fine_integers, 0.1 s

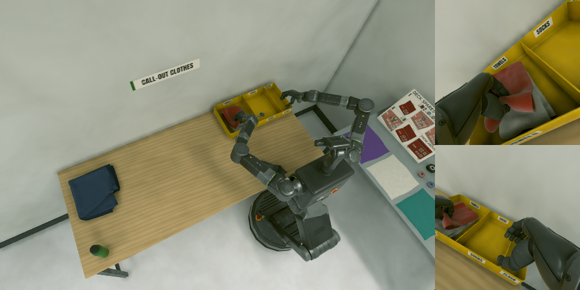R 590 -189 213, 13 32 -94, 98 9 17, 44, tips 15 17 124, 21 76 125, 4 76 126, -13 76 121, -27 78 109. L 667 100 68, 10 0 -99, -99 1 -10, 6, tips 4 -37 123, 18 -54 124, 3 -61 126, -13 -58 122, -28 -55 110. Base. Camera -185 814 1736, 40 -25 -88, -47 -88 4
58974,-18887,21313,-19830,-22273,-5079,4363,1534,1743,12440,2088,7610,12533,364,7601,12555,-1276,7643,12147,-2724,7843,10938,66659,9977,6750,-21611,21748,-1128,612,380,-3652,12306,1753,-5403,12366,329,-6124,12584,-1316,-5833,12196,-2809,-5521,10969,0,0,0

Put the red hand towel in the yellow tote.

58967,-18891,21320,-19833,-22272,-5079,4366,1546,1719,12440,2084,7544,12531,367,7557,12551,-1274,7607,12147,-2728,7859,10937,66506,9980,6626,-21763,21899,-862,0,1780,-6652,11006,1953,-4203,11866,429,-5025,12134,-1216,-5383,12046,-2795,-5610,10966,5,21,2
